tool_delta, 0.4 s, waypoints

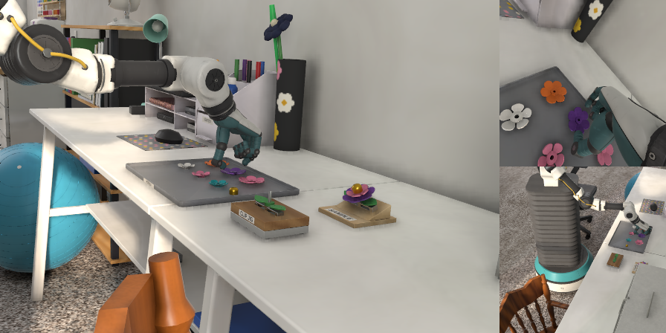R -21 273 1217, 0 100 0, 70 0 71, 33, tips 16 14 109, 15 80 110, 6 44 74, -10 40 66, -22 39 59. Base. Camera 291, 1 22 98, 100 -5 0

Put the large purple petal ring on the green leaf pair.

R500499514500500500499t500500500m500500500r500500500l500500500 B500500500
